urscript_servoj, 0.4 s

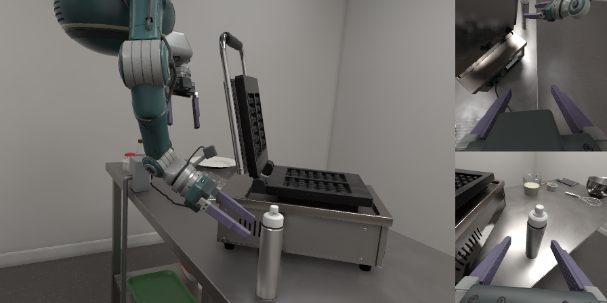R joints -20 46 -55 84 -55 -69 -39, 189 -386 148, 67 -54 -52, -63 -78 0, 80. L joints 53 46 -84 129 66 -62 -4, 206 28 313, -7 -48 -87, -99 -8 12, 80. Torso joints 896. Camera -210 -990 433, 48 86 -18, 87 -48 7
servoj([-0.3407, 0.7946, -0.9616, 1.4743, -0.9614, -1.2035, -0.6860]) # right
rq_move(0) # right
servoj([0.9236, 0.8020, -1.4603, 2.2570, 1.1539, -1.0883, -0.0679]) # left
rq_move(0) # left
set_torso([0.896])

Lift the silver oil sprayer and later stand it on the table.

servoj([-0.2007, 0.7426, -0.9555, 1.1709, -0.9890, -0.9959, -0.5694]) # right
servoj([0.9230, 0.8012, -1.4606, 2.2558, 1.1534, -1.0884, -0.0680]) # left
